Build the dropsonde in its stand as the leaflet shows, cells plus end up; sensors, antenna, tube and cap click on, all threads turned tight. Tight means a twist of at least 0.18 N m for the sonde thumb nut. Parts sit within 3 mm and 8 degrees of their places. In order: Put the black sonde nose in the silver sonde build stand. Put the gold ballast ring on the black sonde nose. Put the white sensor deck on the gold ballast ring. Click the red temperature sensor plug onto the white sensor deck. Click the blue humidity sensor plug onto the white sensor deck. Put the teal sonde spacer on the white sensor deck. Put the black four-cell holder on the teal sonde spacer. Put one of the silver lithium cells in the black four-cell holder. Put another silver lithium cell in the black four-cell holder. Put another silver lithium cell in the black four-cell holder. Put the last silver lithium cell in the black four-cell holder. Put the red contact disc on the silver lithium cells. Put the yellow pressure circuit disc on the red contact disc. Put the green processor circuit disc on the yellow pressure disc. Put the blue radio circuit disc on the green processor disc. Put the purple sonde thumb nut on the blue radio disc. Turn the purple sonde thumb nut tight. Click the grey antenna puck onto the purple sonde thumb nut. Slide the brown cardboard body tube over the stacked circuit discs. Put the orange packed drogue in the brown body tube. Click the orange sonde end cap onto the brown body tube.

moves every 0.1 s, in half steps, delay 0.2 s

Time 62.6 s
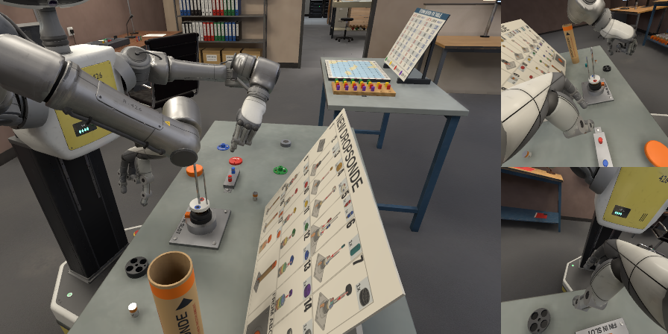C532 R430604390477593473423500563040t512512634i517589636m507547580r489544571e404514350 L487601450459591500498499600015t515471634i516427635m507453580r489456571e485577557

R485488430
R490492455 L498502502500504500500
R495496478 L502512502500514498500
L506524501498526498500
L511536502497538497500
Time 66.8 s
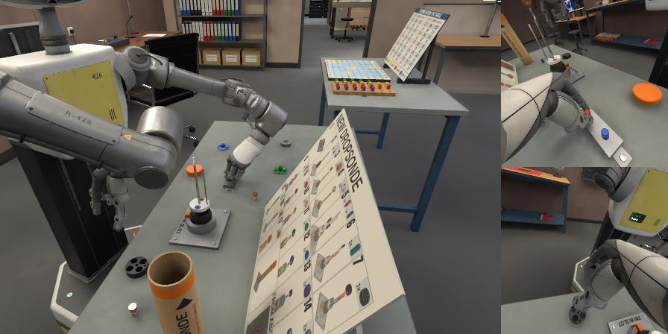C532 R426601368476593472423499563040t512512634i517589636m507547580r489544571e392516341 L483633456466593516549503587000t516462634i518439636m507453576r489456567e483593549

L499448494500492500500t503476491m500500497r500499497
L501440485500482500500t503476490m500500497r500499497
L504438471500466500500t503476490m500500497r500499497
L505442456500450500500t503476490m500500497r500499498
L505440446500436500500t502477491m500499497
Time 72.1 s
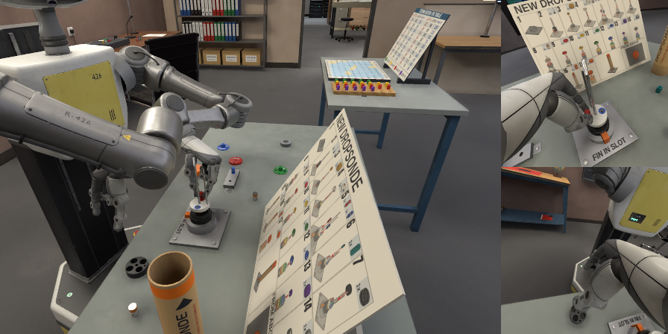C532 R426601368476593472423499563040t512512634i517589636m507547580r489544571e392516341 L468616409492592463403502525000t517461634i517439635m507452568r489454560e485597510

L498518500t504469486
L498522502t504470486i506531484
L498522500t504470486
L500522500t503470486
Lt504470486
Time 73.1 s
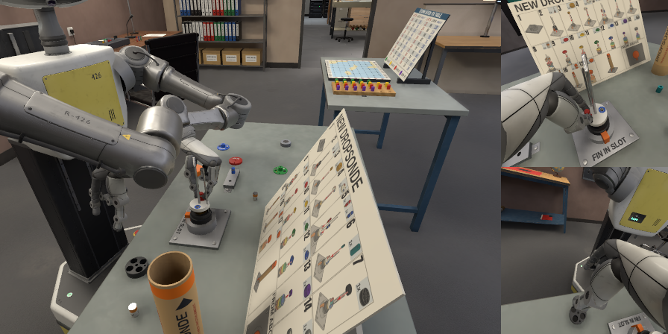C532 R426601368477593472423499563040t512512634i517589636m507547580r489544571e392516341 L468617409493592462403503525000t517461633i518439635m507452568r489454560e484598511

Rt501509500i500490500 L498494500t500499500i500501500
R498498502t501508500 L498492500t500500499i500499500
Rt501507500i500494499 Lt500500499
Rt499498500 Li500500499
Rt500502499i501492498m500500499r500500499 L498496502t500501500i500500499
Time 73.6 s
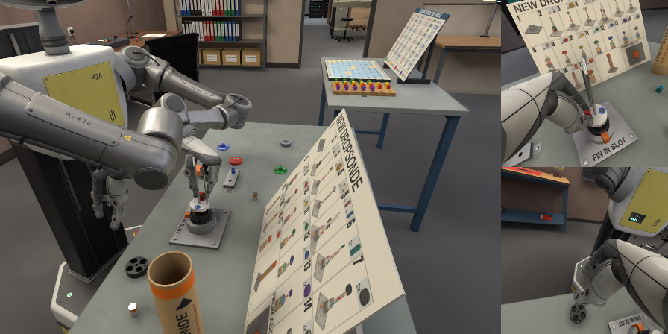C532 R426601368476593472423499563023t514523634i516577636m507547580r489544571e392516341 L468616409492593463403502525003t516463634i518437636m507452568r489454560e484597510

Rt500501500i499500500m500500501r500500501 L501494512t500504500i500496500m500500501r500500501
Rt501504500i500499501m500500501 L507492531t499505500i499494500m500500502r500502505e507490531
Rt500503501 L519490549i499494500m500503504r500501506e509488553
Rt500501500i500499500 L535488556t499506501i499493500m500501507r500501506e508488566
R502500510500494500500t500506499i500494499m500500499r500500498 L556488551502498500500t499504501m500500504r500501505e509482570
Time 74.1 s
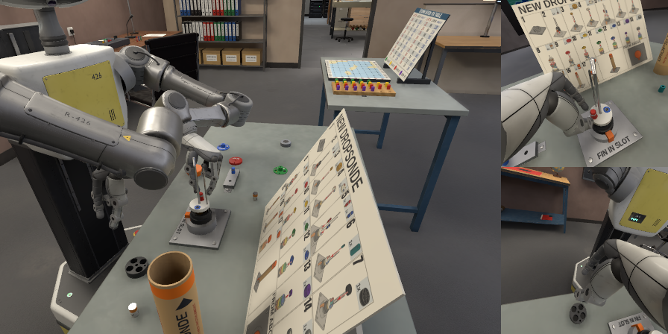C532 R426601368476593472423499563018t514526634i517574635m507547580r489544572e392516341 L469614413493593463403502525010t516468633i517432635m507452569r489455563e485596513

R508500519500482500500t500501500i499499500m500501500r500500499 L582488539502496500500m500500503r500501504e509474568
R515504533500466500500t500505499i500496499m500500499 L603490531502496500500m500500502r500501503e508470564
R523506550502450500500t500499500i500502500m500500501 L613488529502496500500
R530506563502438500500 L615486530502496498500m499500502
R533506569502430500500e574492568 L615486532502496498500m499500502
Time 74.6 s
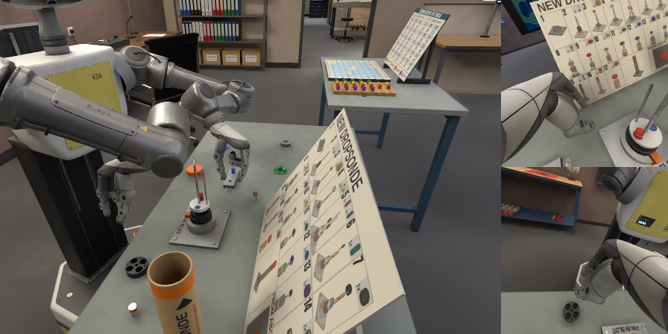C532 R429602373482593469412499548012t515530634i517570635m507547580r489544571e396515344 L490612424493593464403502523016t515473634i516426635m507453576r489456570e487591530

R534508570502428500500e571490575 L615490532502496498500m500500502
R536510570502426500500e566494576 L615492530502496498500m500500503
R535510568502426500500e559496575 L615496528502496498500
R535508568502426502500 L614502526502496498500m500499502
R535508568502426502500 L610510525502496498500
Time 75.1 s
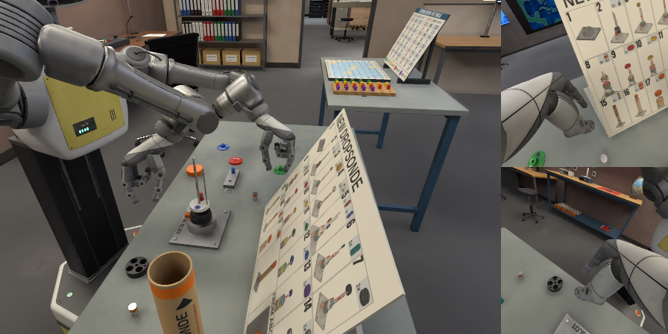C532 R439605391505594466401499483014t515529634i517572635m507547581r489544571e415513362 L522610432495594466402502520016t515473634i517426635m507454579r489457571e488583541

R535510566502426500500 L608516526503496497500
R534508564502426500500 L602520525503496497500
R534508564500426502500 L593524523502496498500e506498478
R536508564500426502500e519492559 L578522518502496498500e505498476
R537508566500426502500e513490552 L558518512e503502475
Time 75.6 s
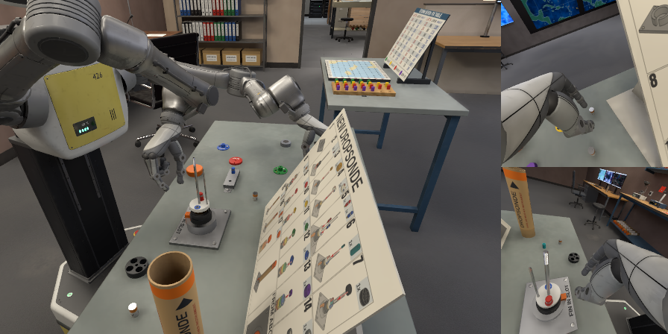C532 R451607410524595478436498423015t515529634i517572635m507547581r489544571e426512381 L551614440496595468402502518017t515472634i517426635m507453580r489457571e489580541

R536508564500426502500e509492543 L532512505e502504481
R536508564500426500500 L511504502
R538508563500426500500 L500498498
R538508563500426502500
R540508563500426502500
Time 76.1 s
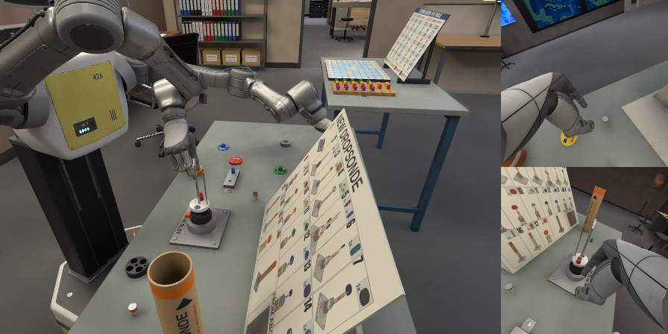C532 R462610429530595497502496400015t515529634i517572635m507547581r489544571e430510395 L563617443497595469401502516017t515472634i517426635m507453580r489457571e490579538

R540508563500426500500
R541508565500426500500e502502498
R541508565500426500500e500504492
R540508561500428500500e501508487
R536506554500436500500
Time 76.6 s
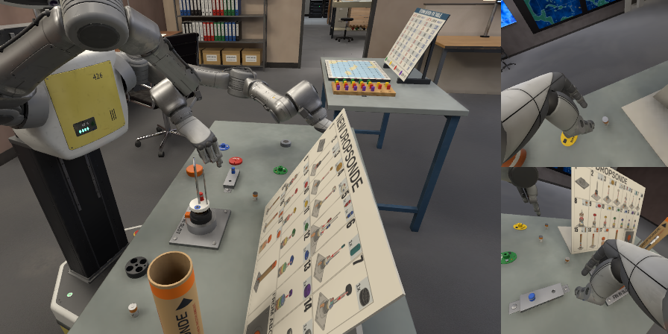C532 R473613448523596515566496425015t515529634i517572635m507547581r489544571e430509398 L563617442497595469401502516017t515472634i517426635m507453580r489457571e490580537

R530504543500448500500
R521504530502462500500
R512500518502478500500
R505498505
R500498498502498500500
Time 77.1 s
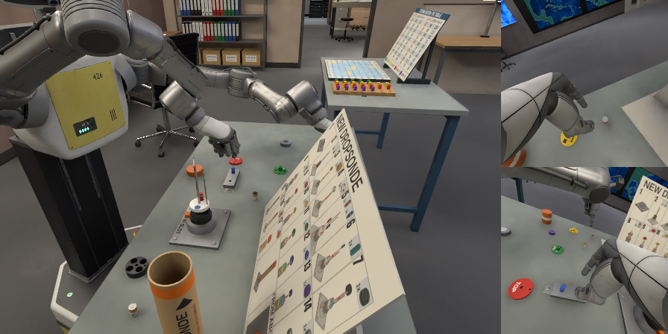C532 R481616461512597522594496466015t515529634i517572635m507547581r489544571e431511397 L563618442497595469401502516017t515472634i517426635m507453580r489457571e490580537

hold
hold
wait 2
L497496497
hold
hold
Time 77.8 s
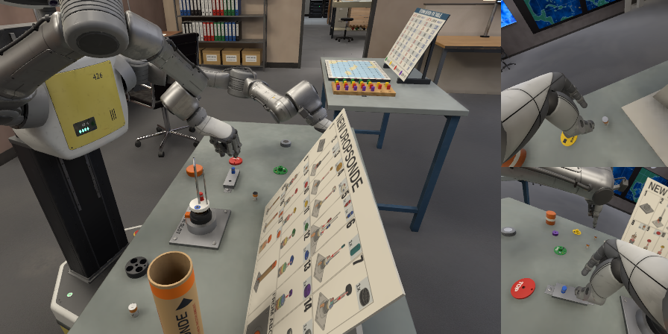C532 R482615461512597523595496468015t515529634i517572635m507547581r489544571e431512396 L563618442497595469401502516017t515472634i517426635m507453580r489457571e490580537

L496498499
R498498498
R498500498
R499514506
R501530514
R504544520
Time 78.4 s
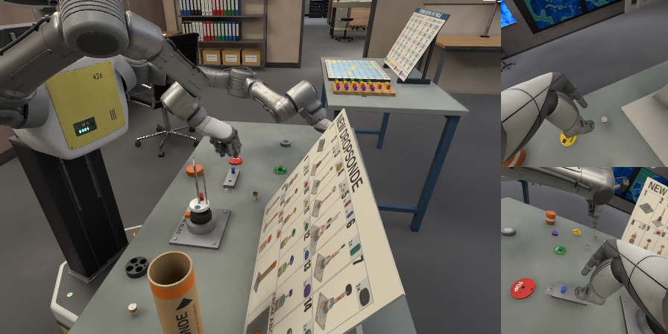C532 R482616461512597523594496467015t515529634i517572635m507547581r489544571e431512395 L563617442497595469401502516017t515472634i517426635m507453580r489457571e490580537

R507548521502500500500t500501500
R504544520t500500501
R501538514t500504499i500496499m500500498
R500532508t500501500i499500500m500500499
R501528506t501503500i500497500e510522516
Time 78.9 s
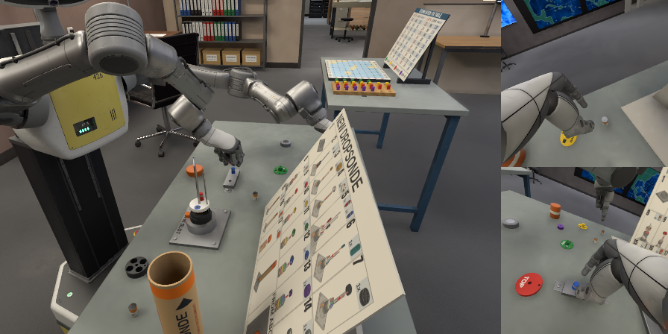C532 R484628467512596524594497467014t515529634i517572635m507547581r489544571e436521401 L563618442497595469401502516017t515472634i517426635m507453580r489457571e490580537

R500516502t500502501i500498501m500500501e506514511
Rt500503500i500497500
Rt501504500i500496500
Rt501504500i500495500
R498498500
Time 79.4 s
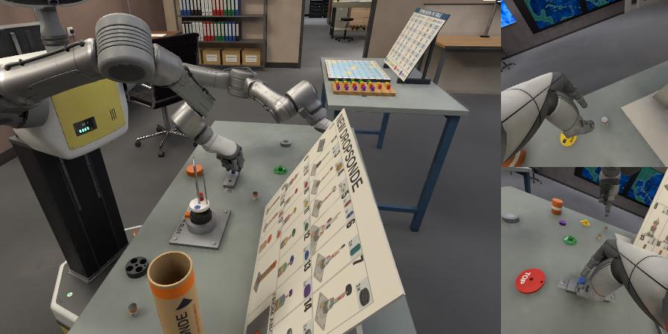C532 R484633468512596524594496467008t516533634i517568635m507547580r489544571e438526403 L563617442497595469401502516017t515472634i517426635m507453580r489457571e490579537

Rt501504500i501495500
Rt501504500i501495500
Rt500501499i500498499
Rt501507497i501492497m500500498r500500499
Rt501514495i502487495m500500496r500500497
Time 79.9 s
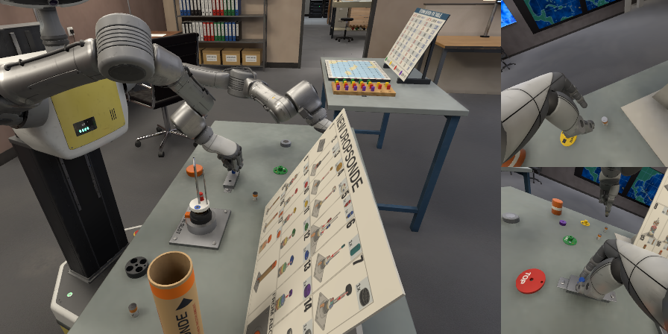C532 R484633468512596524594496467002t516537635i517563636m507547580r489544571e438526403 L563617442497595469401502516017t515472634i517426635m507453580r489457571e490580537

R498496498t502520493i503482493
R498480498t502522492i504479491m500500497r500500497
R497460497t502522492i504479491m500500497r500500497
R501444487t502522491i504478490m500500497r500500497
R509434476t502522492m500500497r500501497
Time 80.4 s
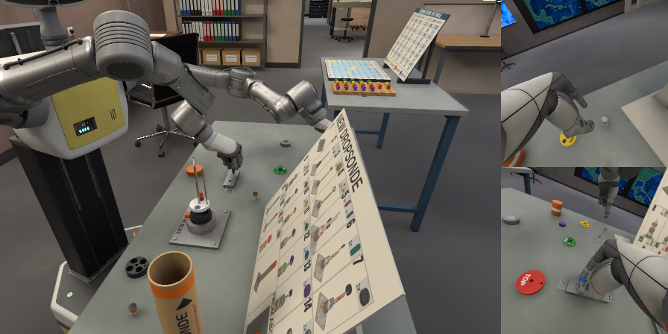C532 R484630468512596524594496467000t517539634i519562635m507547576r489544567e438525403 L563618442497595469401502516017t515472634i517426635m507453580r489457571e490580537

R522428450t502522492m500500497r500501497
R533426425t502522491m500500497r500501497
R536426410t502522491m500500497r500501497
R530428403t502522491m500500497
R518440396t502522491m500501497r500501499
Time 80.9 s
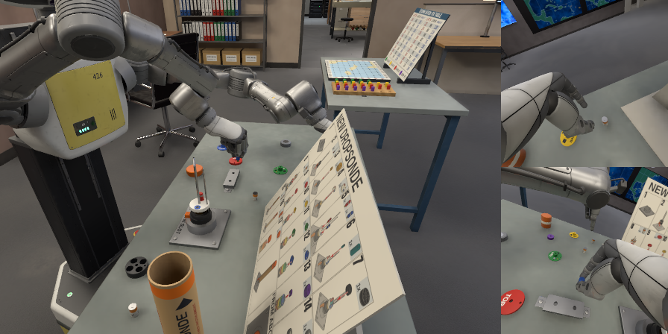C532 R490612455512596524594496467000t517539634i517561635m507547571r489545562e431512392 L563617442497595469401502516017t515472634i517426635m507453580r489457571e490580537

R506454386t502522492r500501499e443480416
R488472380t502522492e439488415
R476484380t502522491e437498415
R468494380t502522491e433504416
R464498381t502522491e430508421
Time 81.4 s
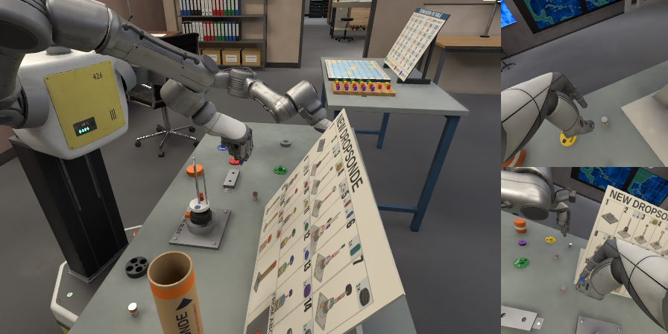C532 R492600425512596524595496468000t517539634i517561635m507548568r489547560e415505369 L563617442497595469401502516017t515472634i517426635m507453580r489457571e490580537

R462500392t502522491e432510431
R459500407t502522491e434510441
R447500436t502522492e441504455
R433500465t502522492
R423504496t502522491
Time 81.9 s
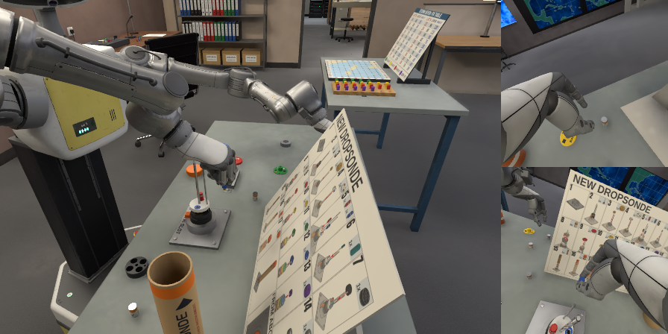C532 R482600396512596524594496467000t517539634i517562635m507548568r489547560e395506349 L563617442497595469401502516017t515472634i517426635m507453580r489457571e490580537

R422512519t502522491
R444528526t503522491
R470544523t502522491
R490550519t502522491
R499544515t502522491e538528504
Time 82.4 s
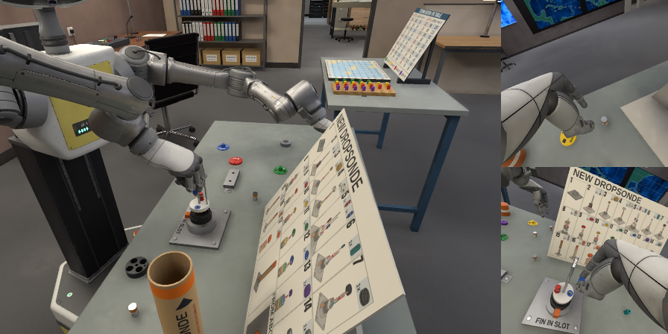C532 R465604397513596524594496467000t517539634i518562635m507548568r489547560e384507342 L562617442497595469401503516017t515472634i517426635m507453580r489457571e490580537

R500524508t502522492e524516505
Rt502522492e511506502
Rt502522491
Rt503522491
Rt503522491
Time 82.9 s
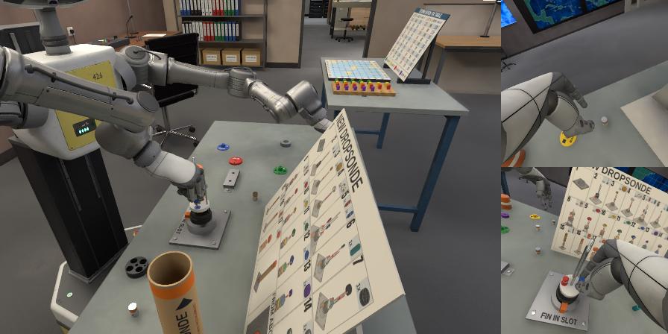C532 R465612399512596524595496468000t517539634i518561635m507548568r489547560e390512342 L563617442497595469401503516017t515472634i517426635m507453580r489457571e490580537

R500504500t503522491
R502508500t503522491
R502508500t503522491
R500510500t503522492
R498508500t503522492
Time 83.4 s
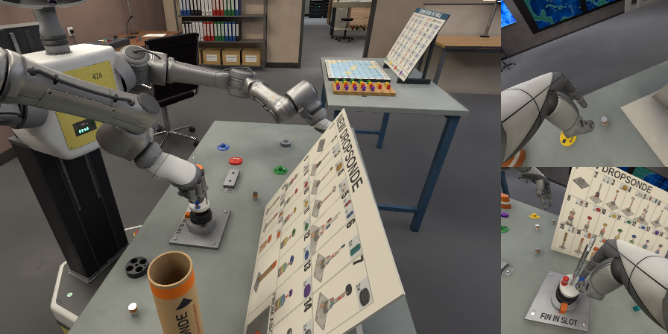C532 R466613399512596524594496467000t517539634i518562635m507548568r489547560e391513342 L563617442497595469401502516017t515472634i517426635m507453580r489457571e490580537

R496506501t503522491
Rt503522491
R498502500t503522491 L498498500
Rt503522491
Rt503522491
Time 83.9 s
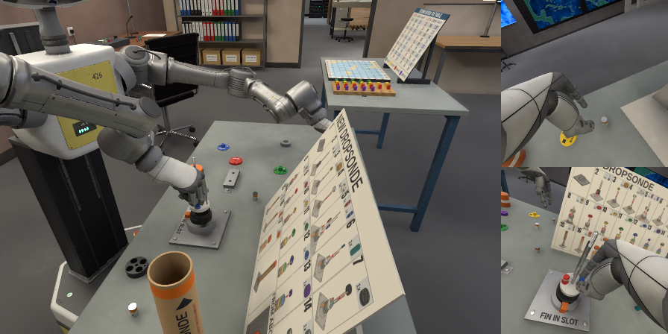C532 R466615399512596524594496467000t517539634i518562635m507548568r489547560e392515341 L563617442497595469401503516017t515472634i517426635m507453580r489457571e490580537

Rt503522491
Rt503522492
Rt503522492
Rt503522491
Rt503522491
Rt503522491
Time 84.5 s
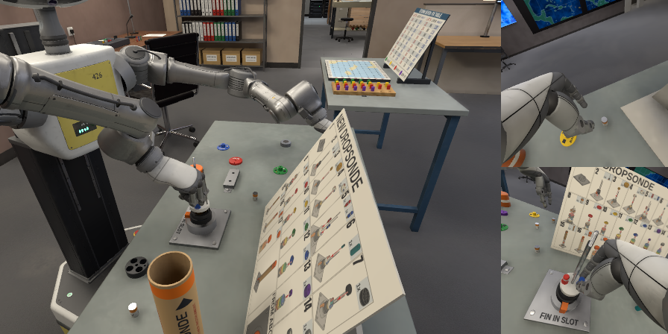C532 R466615399512596524594496467000t517539634i518561635m507548568r489547560e392515341 L563617442497595469401502516017t515472634i517426635m507453580r489457571e490580537

R498498502t503522491
Rt503522491
Rt503522491
Rt503522492
Rt503528488i505472486
Rt504529487i506471485
R496500501t504529487
